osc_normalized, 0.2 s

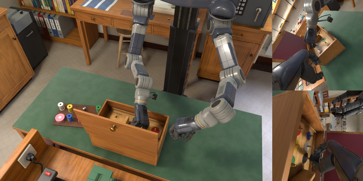R 683 -9 127, 59 -39 -71, 57 82 3, 22, tips 16 27 124, 24 63 126, 7 65 125, -10 43 56, -22 42 51. L 656 205 187, 20 1 -98, -5 100 0, 30, tips 15 -24 124, 24 -70 126, 6 -69 125, -10 -40 66, -22 -39 60. Base. Camera 1179 239 1040, -61 -28 -75, -40 92 -2

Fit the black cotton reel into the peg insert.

[0.000, -0.006, 0.000, 0.002, 0.020, 0.001, 0.85, 0.000, 0.000, 0.000, 0.000, 0.000, 0.000, 0.000, 0.000, 0.000, 0.000, 0.000, 0.000, 0.000, 0.000, 0.000, 0.000, 0.000, 0.000, 0.000, 0.000, 0.000, 0.37, 0.000, 0.000, 0.000, 0.000, 0.000, 0.000, 0.000, 0.000, 0.000, 0.000, 0.000, 0.000, 0.000, 0.000, 0.000, 0.000, 0.000, 0.000]
